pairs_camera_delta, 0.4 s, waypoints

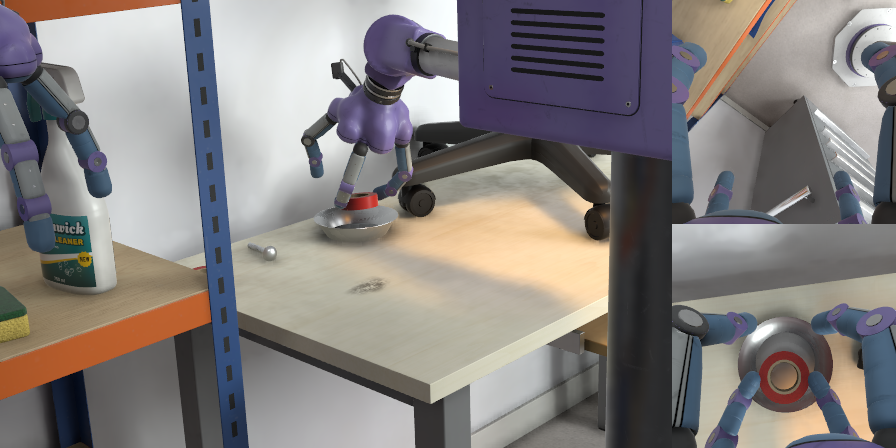R 21 -73 1738, -26 70 66, 94 34 2, 85, tips 0 -52 179, 52 0 179, 1 53 179, -52 -1 178. L -303 -15 910, 6 95 29, 76 -23 61, 195, tips 0 110 179, 110 0 179, 0 -110 179, -110 0 179. Camera 528, -6 -95 -29

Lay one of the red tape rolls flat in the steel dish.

R: position x=-4 y=+6 z=+8 rotation rx=+0.1 ry=+0.0 rz=-0.1 grip=-16 thumb thumb_x=+0 thumb_y=+0 thumb_z=+0 index index_x=+1 index_y=+0 index_z=+0 middle middle_x=-4 middle_y=-5 middle_z=-1 ring ring_x=+5 ring_y=+4 ring_z=-1 | L: position x=+0 y=+0 z=+0
